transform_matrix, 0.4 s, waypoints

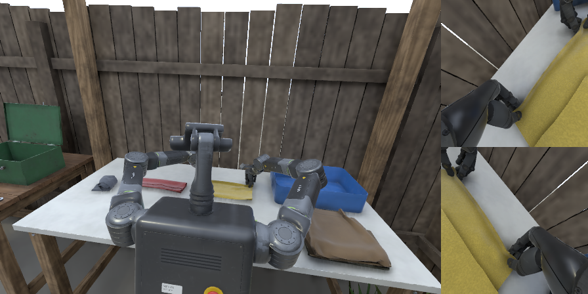R 699 -150 17, 0 0 -100, 93 37 0, 4, tips 15 35 124, 21 55 127, 4 53 126, -13 51 122, -28 61 109. L 709 126 17, 0 0 -100, -93 38 0, 3, tips 15 -35 125, 22 -54 127, 4 -52 126, -12 -51 122, -28 -52 109. Base. Camera -367 -99 641, 93 11 -35, 13 -99 4
right matrix: -0.369 0.930 0.003 0.699 0.930 0.369 0.003 -0.150 0.002 0.004 -1.000 0.017; gripper: 0.004; thumb: 0.015 0.035 0.124; index: 0.021 0.055 0.127; middle: 0.004 0.053 0.126; ring: -0.013 0.051 0.122; little: -0.028 0.061 0.109
left matrix: -0.375 -0.927 0.002 0.709 -0.927 0.375 -0.004 0.126 0.003 -0.004 -1.000 0.017; gripper: 0.003; thumb: 0.015 -0.035 0.125; index: 0.022 -0.054 0.127; middle: 0.004 -0.052 0.126; ring: -0.012 -0.051 0.122; little: -0.028 -0.052 0.109
base: 0.000 0.000 0.000

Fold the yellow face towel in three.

right matrix: -0.369 0.930 0.000 0.697 0.930 0.369 0.000 -0.152 0.000 0.000 -1.000 0.012; gripper: 0.000; thumb: 0.017 0.057 0.117; index: 0.020 0.038 0.120; middle: 0.004 0.044 0.122; ring: -0.013 0.048 0.122; little: -0.028 0.049 0.109
left matrix: -0.375 -0.927 -0.002 0.707 -0.927 0.375 -0.001 0.128 0.002 0.002 -1.000 0.011; gripper: 0.000; thumb: 0.017 -0.060 0.115; index: 0.019 -0.036 0.119; middle: 0.005 -0.043 0.122; ring: -0.012 -0.047 0.122; little: -0.028 -0.050 0.109
